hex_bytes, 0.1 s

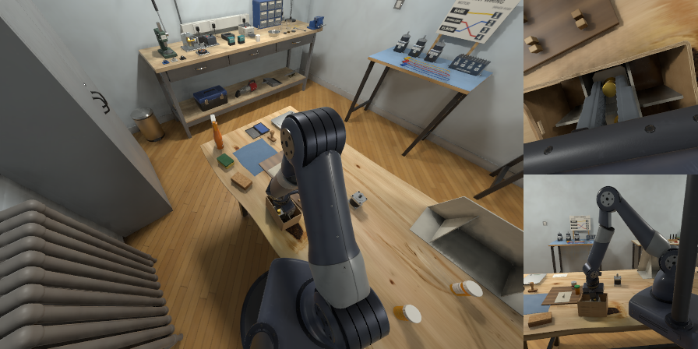R 123 748 381, 29 94 16, 47 0 -88, 15. Base. Camera 810, 0 79 61, 100 0 0

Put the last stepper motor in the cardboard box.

800800800800800800B99800800800
